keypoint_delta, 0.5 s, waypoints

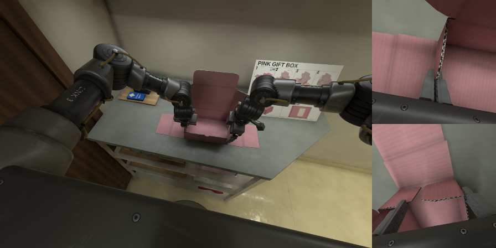R 218 577 376, -7 98 18, -23 16 -96, 104. L 6 624 455, 8 93 36, 98 1 -22, 3. Base. Head 11 54. Camera 652, 0 81 58, 100 0 0

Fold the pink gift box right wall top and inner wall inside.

R500502501499501493502498502 L499498498498500501506500500 B500500500 E499500
